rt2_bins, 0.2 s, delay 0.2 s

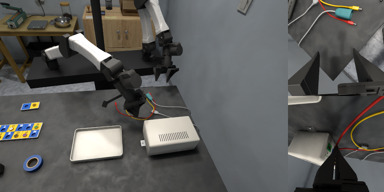R 544 102 72, 38 51 -77, -90 41 -16, 1. L 324 315 79, 53 -12 -84, -74 -54 -39, 75. Camera 974 -33 657, -66 25 -71, 28 96 8

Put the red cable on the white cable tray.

0 116 109 166 112 112 141 255 128 128 128 128 128 128 0
